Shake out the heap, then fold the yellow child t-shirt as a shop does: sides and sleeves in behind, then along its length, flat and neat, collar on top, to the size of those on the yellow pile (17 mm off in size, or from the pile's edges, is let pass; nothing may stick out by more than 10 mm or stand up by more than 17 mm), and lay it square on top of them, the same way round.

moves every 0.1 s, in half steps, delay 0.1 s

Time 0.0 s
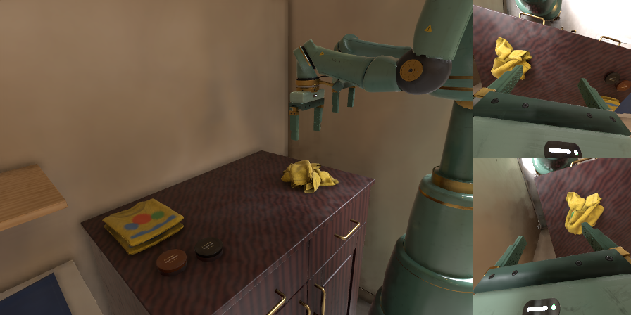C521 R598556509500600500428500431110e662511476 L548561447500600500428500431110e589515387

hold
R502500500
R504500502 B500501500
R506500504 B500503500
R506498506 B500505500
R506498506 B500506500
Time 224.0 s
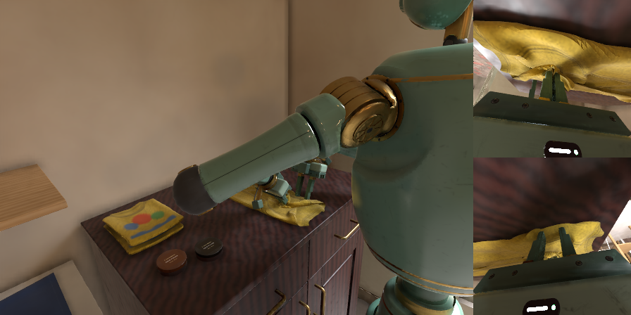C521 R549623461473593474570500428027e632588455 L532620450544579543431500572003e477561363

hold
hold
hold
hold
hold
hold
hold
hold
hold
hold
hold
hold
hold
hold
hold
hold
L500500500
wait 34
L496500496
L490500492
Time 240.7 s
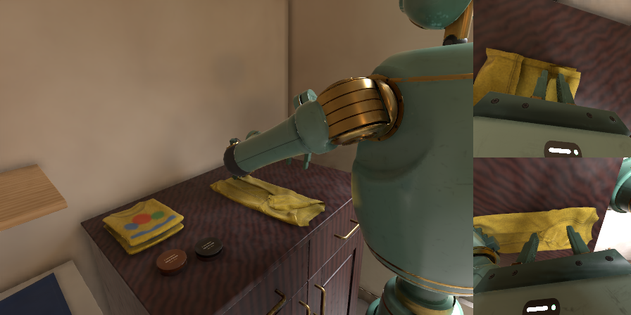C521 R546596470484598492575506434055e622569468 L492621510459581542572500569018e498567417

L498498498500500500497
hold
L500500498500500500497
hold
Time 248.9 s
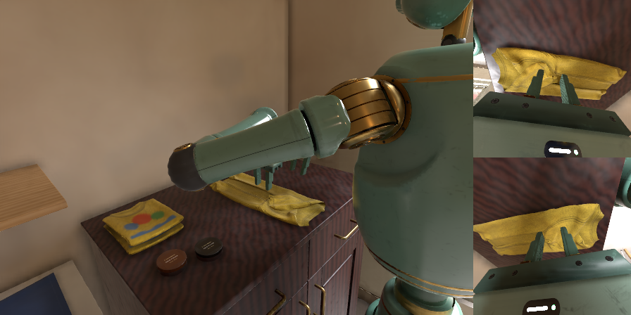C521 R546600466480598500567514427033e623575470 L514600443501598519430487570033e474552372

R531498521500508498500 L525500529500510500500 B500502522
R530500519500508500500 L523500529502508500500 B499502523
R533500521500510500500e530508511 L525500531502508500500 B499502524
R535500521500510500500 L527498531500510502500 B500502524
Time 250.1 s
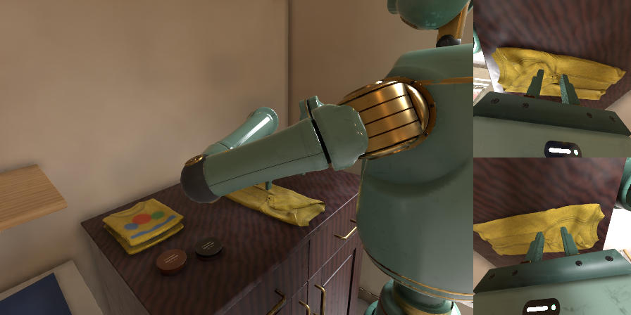C521 R546600466480598500568514428033e621576481 L514600443500598519429487569033e480558368

R528500519500508500500 L523500527502508500500 B500502521
R526500519500506498500 L519500528500508500500 B500502520
R524498515500506498500 L519498524500508500500e513510528 B500501518
R522498513500506500500 L517498522500508500500 B499501517
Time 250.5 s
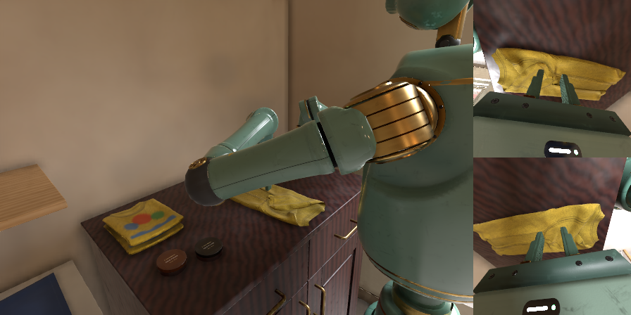C521 R545600466481598500568514428033e620576484 L514600442500598519429487569033e483559367

R520500514500506500500 L516500520502506500500 B499501515
R518500512500506500500 L514498518502504500500 B500501513
R514498510 L512498514500504500500 B500501511
R512500510500504500500 L508500512 B500501509
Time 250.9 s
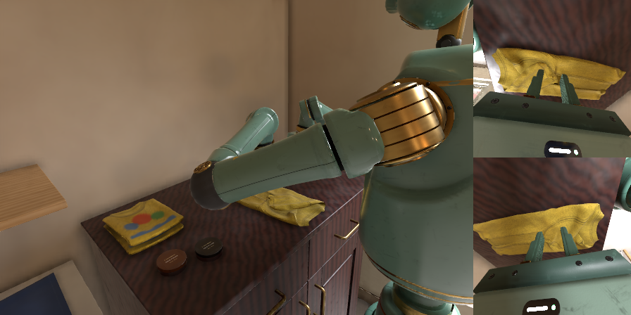C521 R545600465480598500568514428033e619576487 L514600442500598520429486569033e485560366

R510500506 L508500508500502500500 B500501507
R508498504e506504498 L506498506 B500501506
L504498504500502500500
R502500500
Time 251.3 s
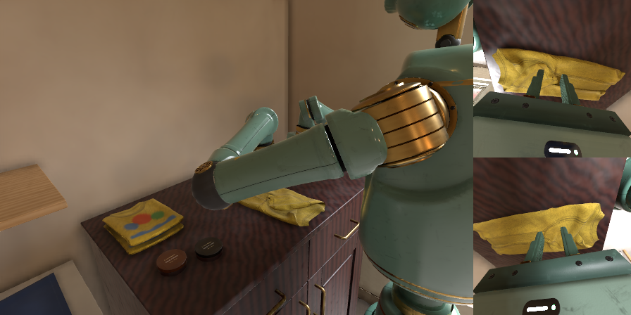C521 R545600465480598500568514428033e618576487 L514600442500598519429487569033e486560365

hold
hold
hold
R518510482500500498505 L526510481498500500505
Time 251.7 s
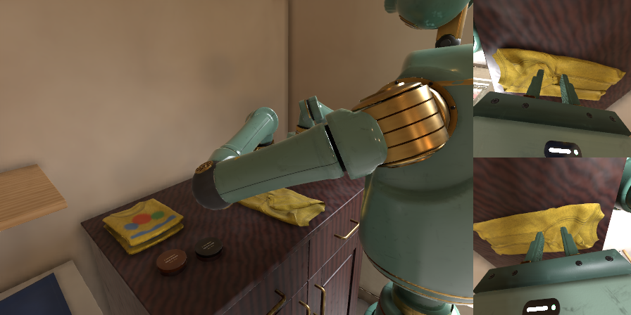C521 R545600465480598500568514428033e618576487 L514600442500598519429487569033e486560366

R533522463500500494500 L551522463494502500500
R543526453500500494497 L563528453494502500500
R541526455500502494500e514512496 L561526453494502500497
R541526455500502492500e512514494 L561526455494502500500
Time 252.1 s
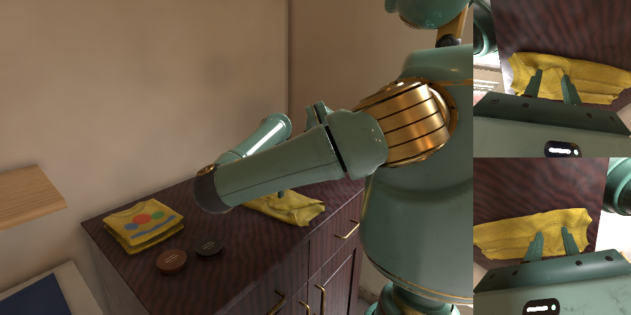C521 R552604458483599500569512428035e621577487 L524604435500599516430489570037e486561365

R539528455500500492500 L559528457492502500500
R533530463498500494500 L547532463494500498500
R527536471496500496500 L531536471494500496500
R523538475496500496500 L523538475
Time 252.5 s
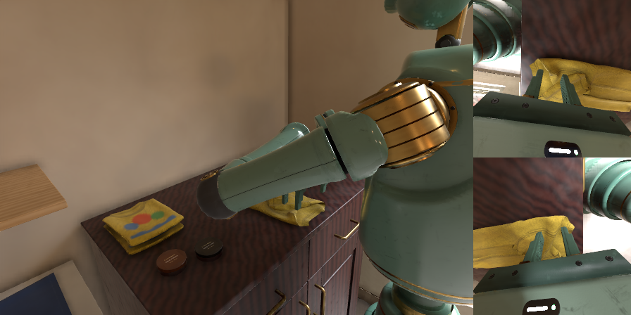C521 R558610451488599500569509428035e624580485 L534610427500599513430491571035e488565365

R521536477496498496500 L519536478496500496500e514530486
R514522486 L514522484498500498500
R506508494 L506508494
hold
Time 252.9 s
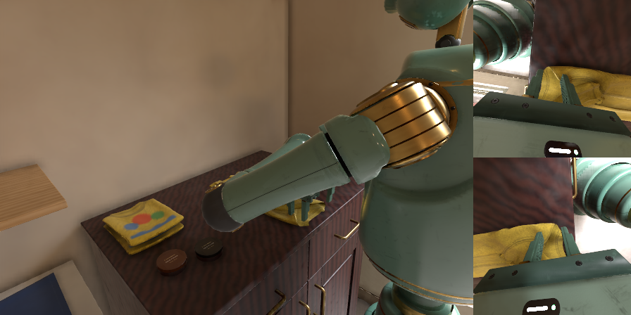C521 R563617447490599498569505428035e628585482 L538617423502599510430495571035e490570362

hold
R500508500 L500506498
R502516498 L502514496
R504520496 L502520496
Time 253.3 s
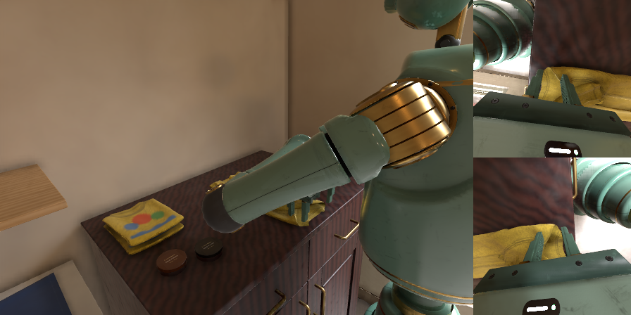C521 R563618447490599498569505428035e628585482 L538618423502599510430495571035e490570362

R504518496e510516482 L502520496
R504518496 L502520496
R504518498 L502518494
R502512498 L502512496
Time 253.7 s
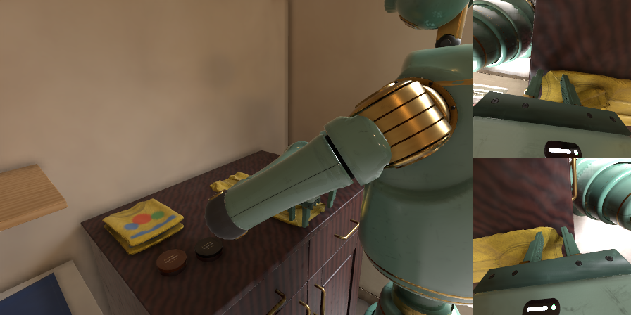C521 R563622446490599497569505428035e631589478 L538622422502599510430495571035e491573360

hold
hold
hold
R500500502500500500497 L498498502500500500497
R498500504
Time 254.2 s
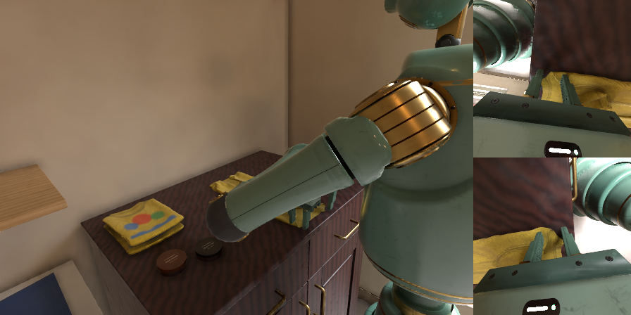C521 R563623446490599498569505428035e631590478 L538623422502599510430495571035e492574359

R496500504500502500497 L496500504500500500497
R496498504 L496500504
R496498504500500500497 L496500504500500500497
R496500504 L496498504
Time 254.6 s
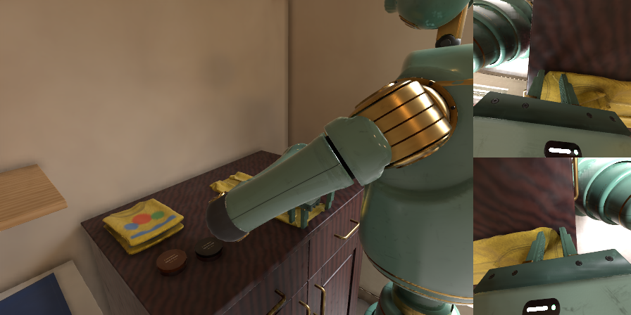C521 R563623446490599498569505428029e631589478 L538623422503599510430495571030e492574360

R496500504500500500497 L496498504500500500497
R496500504 L496500504
R496498504500500500497 L496500504500500500497
R496498504 L496500504
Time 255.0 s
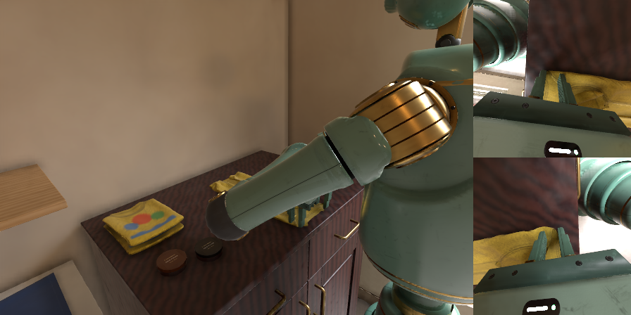C521 R562623447490599498569505428023e631589478 L537623423503599510430495571024e492573360

R496500504500500500497 L496500504500500500497
R496500504 L496500504
R498500502500500500497 L498498502500500500497
hold
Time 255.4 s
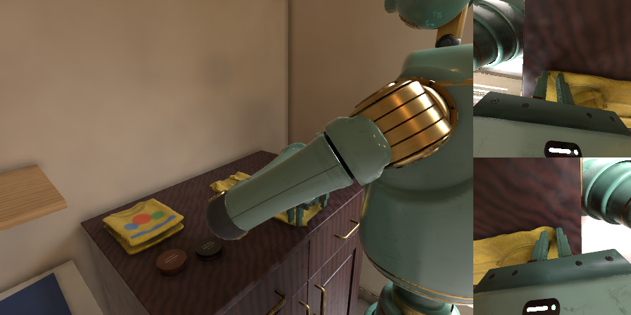C521 R561623448490599498569505428017e630589478 L536623424503599510430495571018e492573360

R500500498500500500497 L502500500500500500497
hold
R500500500500500500497 L500500498500500500497
hold
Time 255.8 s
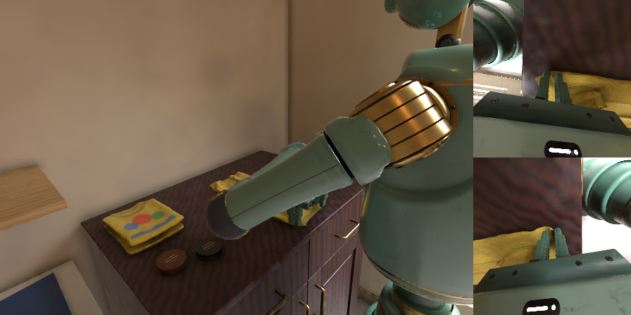C521 R561623448490599498569505428012e630589478 L536623424503599510430495572012e492573361

R502500500500500500497 L500500500500500500497
hold
L500500500500500500497
R500500500
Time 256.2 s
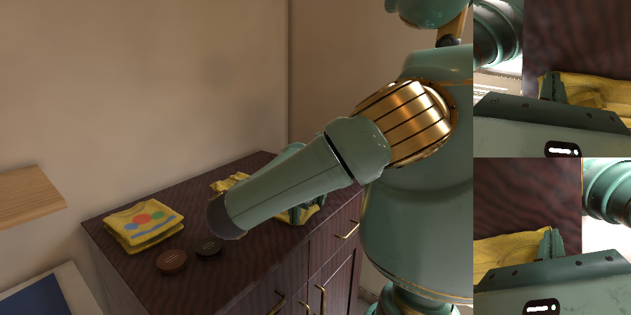C521 R561623448490599497569505428004e630589478 L536623424503599510430495572003e492573360

R500500500500500500497
hold
hold
R500500500502500500506 L502500500500500500506
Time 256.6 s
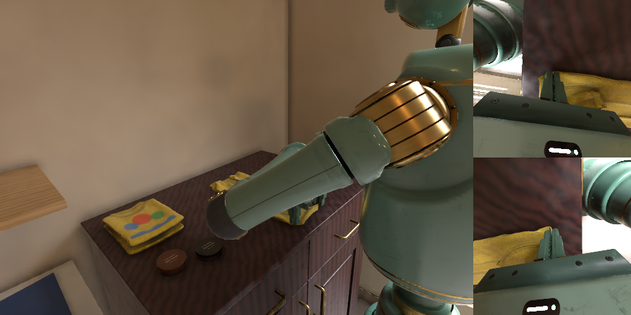C521 R561623449490599497569505428003e630589478 L536623424503599510430495572002e492573360

R500498500502500500490 L502498500500500500490
R500492500 L500492500502500502500
R500484500502500502500 L498484500
R500478500504500504500 L498480500504500504500
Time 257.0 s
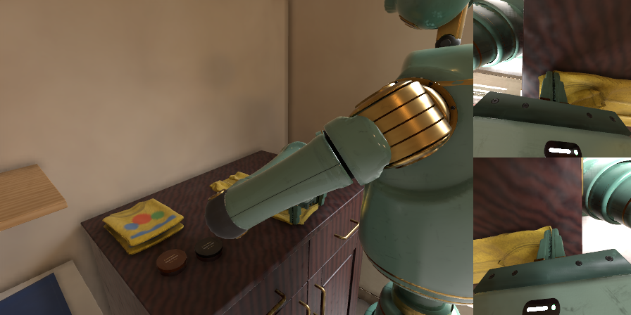C521 R561622449490599498569506428003e630588478 L536622424502599511430494571002e491573361

R498476502504500504500 L500476502504500504500
R498468502506500506500e492490510 L498468502506500506500
R496458504510502510500e490486512 L496458504510498510500
R496452504512502512500 L496454504512498512500
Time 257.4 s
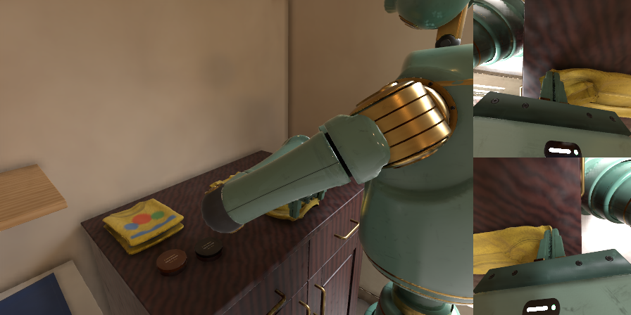C521 R560616449486599502568511428003e628586481 L535616425499599514430489571002e490570361

R496454504512502510500 L498454504510498512500
R498470502506500506500 L498470502506500508500
R498488500502500504500
L500498500
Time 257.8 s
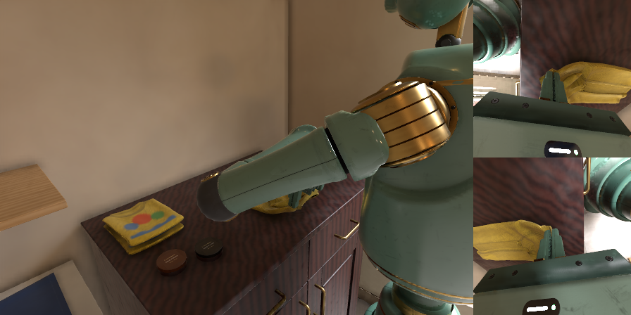C521 R560609450480598509567520428003e625582484 L535609426492597521431479569002e488565364

hold
hold
R500478502506500504500 L498478500506500504500
R498458504510500508500 L496458502510498510500e492480510
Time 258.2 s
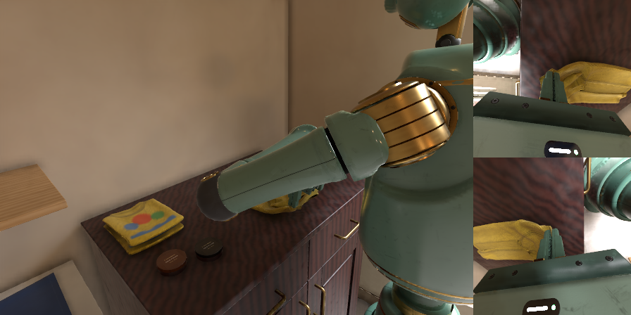C521 R559609450479597509566521428003e626582484 L535609426491597521431479569002e488565364

R498446504510502510500e477446537 L496448502512498512500
R498448504510502510500e475440537 L496448502510498512500
R498448506512502512500e475436537 L496446502510498512500
R498450506512500510500e475434533 L496448504510498510500
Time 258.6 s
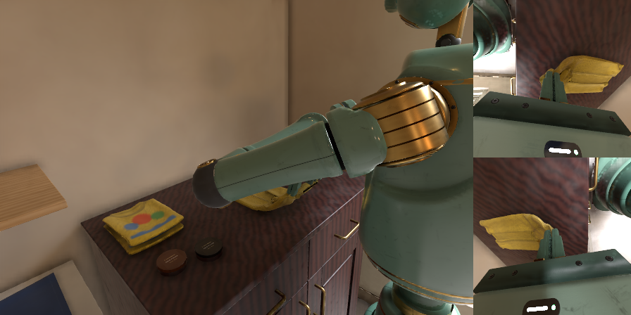C521 R559598451472594517564532430003e621572490 L533598426483594529432468566002e486559366

R498450506510500508500e477438527 L494452504510500510500
R496452504506502508500 L494454504508500508500
R496456504506502508500 L496456502506500506500
R496456504506500506500 L496456504506498506500
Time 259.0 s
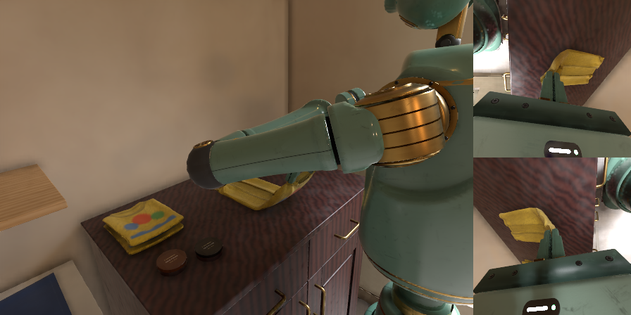C521 R558589452466591523561540432003e616560496 L532589427478591535434460564002e484551370

R498456504508500506500 L496456504506498508500
R498458504506502506500 L496460504506500508500
R498474502504500504500 L498474502504500504500
hold
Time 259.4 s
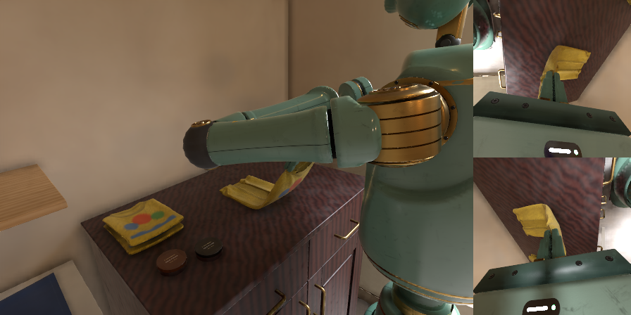C521 R558579453462588528558546433003e613549498 L532579428473588539436453561002e483542373

R500498500
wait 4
R500500500
L500498498
R506500494496500496500 L506498492496500496500
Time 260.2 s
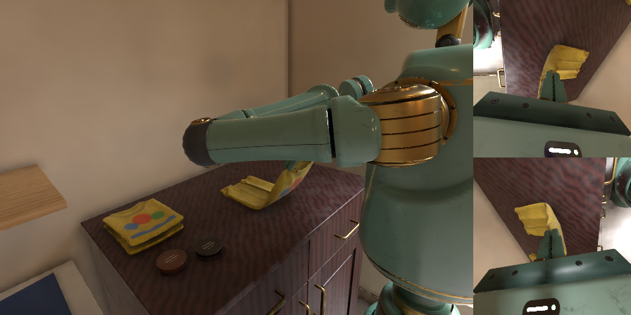C521 R557579453462588528559547434003e613548499 L531579428473588539436453561002e483541373

R520498480486500486500 L518498480486502486500e500498498
R529498469479498478500 L529498469477502479500
R533496465475496477500 L533498465475504477500
R533496465473496477500 L533496465475504477500
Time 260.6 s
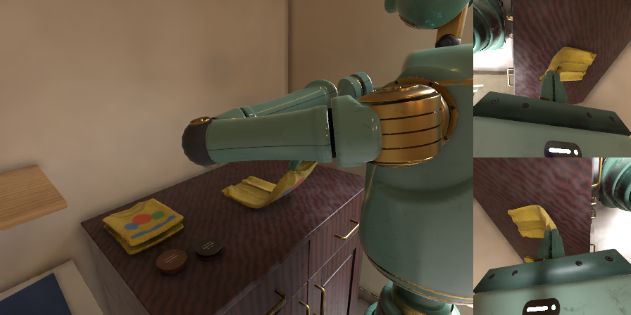C521 R561579449469593521562536431003e612546499 L535579424481593531433465565002e483540372

R535496465473498475500 L535496465473502475500
R527496471479498478500 L529496471477502479500
R514496484 L516496484
R504498494496500496500
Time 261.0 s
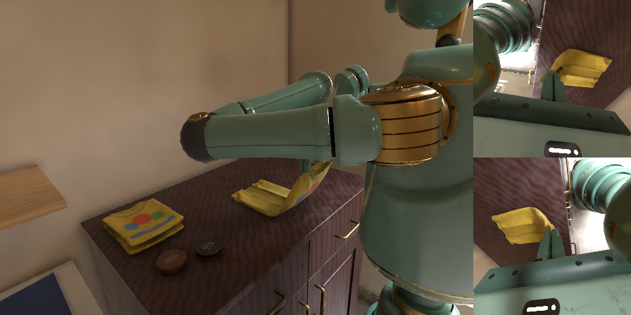C521 R567578443485599503568513428003e613544500 L541578418498599515430488571002e482538372

R502500500
L500500500
hold
hold
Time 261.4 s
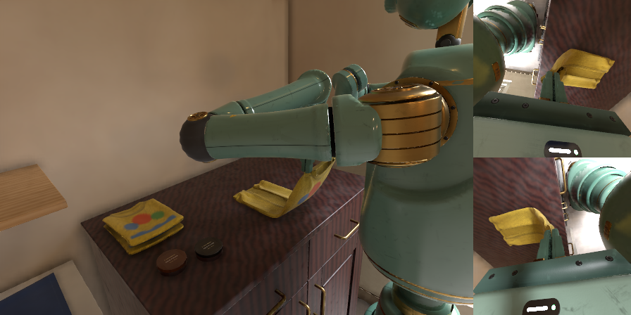C521 R568578442487599502568510427003e613544500 L542578417499599514430489571002e482538372

L500502498
hold
L500500500
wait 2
R498498502 L496500502
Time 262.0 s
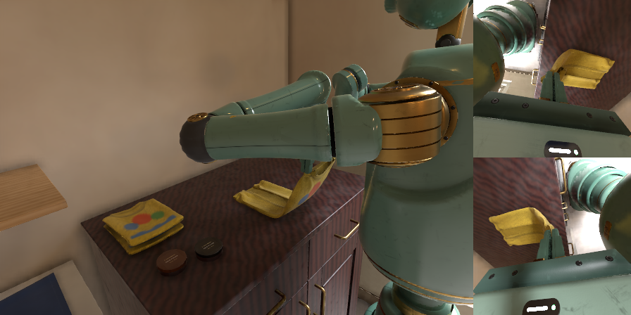C521 R568578442487599502568510428003e613544500 L542578417499599514430489571002e482538372

R480496520 L478496521e500510496
R459494543502500502500 L459492541502500502500e500514494
R449492555 L449490553
R447490555504500504500e502512498 L447490555502500504500
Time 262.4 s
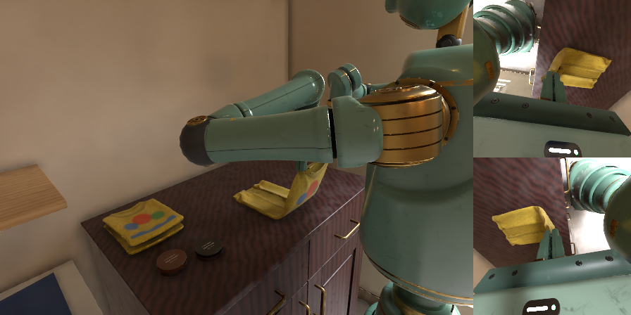C521 R565577445487599502568510428003e614545500 L539578420499599514430489571002e482540371

R449488553e496514496 L449490555504500504500
R449492553 L449494555
R447510555 L447510555502500500500
R445530555500500500500 L447528555498500498500
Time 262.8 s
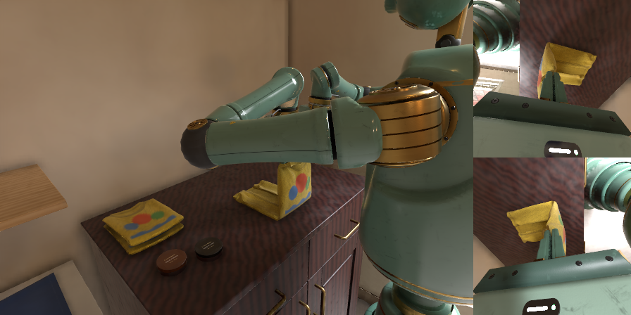C521 R553575458485599503568513428003e613547499 L527576433497599515431487571002e482541371

R445540555498500498500e487552478 L447540555e516548514
R447542555498500498500 L447544555498500498500e520550518
R451550553496500498500 L451550551498500498500e522548519
R453556549496500498500 L453556549498500496500e527544521
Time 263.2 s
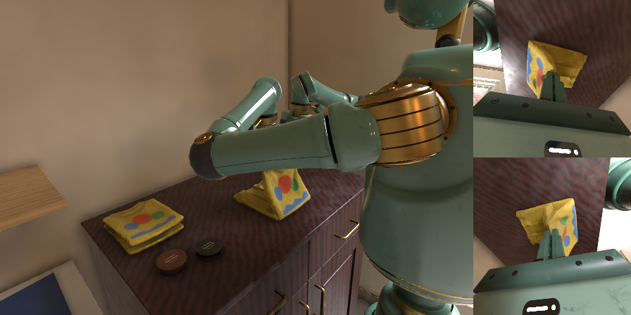C521 R541583469487599501569510428003e610556495 L515583444499599513430490571002e485549374

R455560547496500496500 L455560547496500496500e529542523
R455558545498500496500 L455560547496500496500
R459560543498500496500 L459560543498500498500
R461558539496500498500 L463558541498500498500
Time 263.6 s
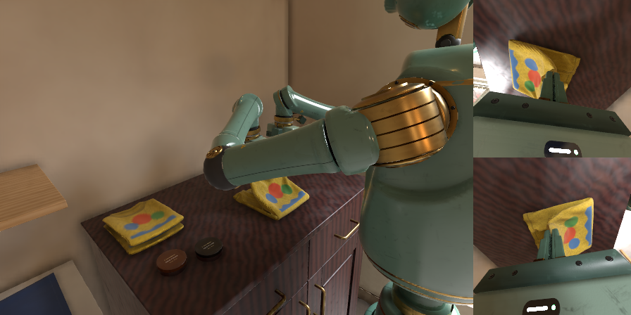C521 R532595480491600497569505428003e605565488 L505595454503600509430496572002e491558380

R465560535496500498500 L467558539496500496500
R467556535498500498500 L469558537
R475546529500500498500 L475546527500500500500
R480530518 L480532518
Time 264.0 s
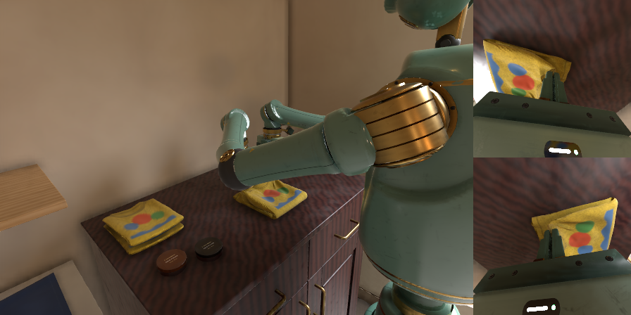C521 R524607488494600494569500428003e598568481 L498607463507600506430500572002e498561387

R484522514 L484522516
R486520512 L488520514
R490514508 L492512510
L498504504500500500500
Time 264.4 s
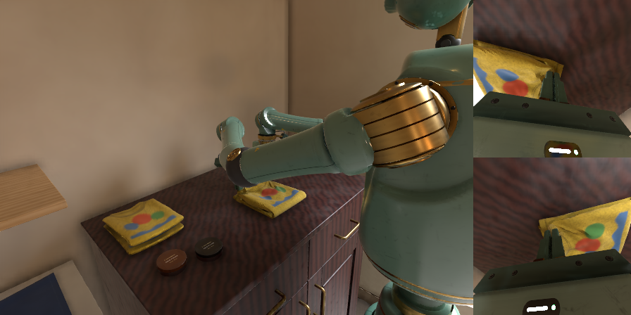C521 R520613491494600494569500428003e594568478 L494613466506600506430500572002e501562391

R500498500
L502498498
hold
hold
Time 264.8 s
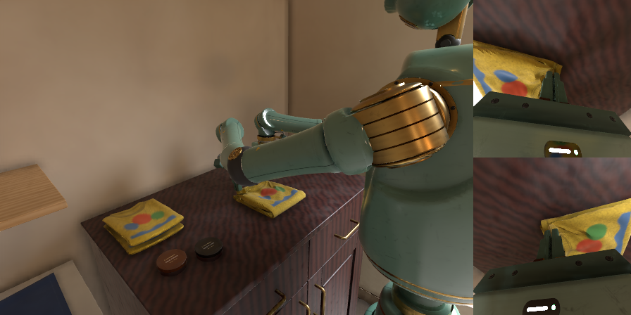C521 R520614492494600494569500428003e594567478 L494614467506600506430500572002e502562392

R496504504 L496504504
R492510508 L492510508
R488512510 L488512512
R488512512 L488512512
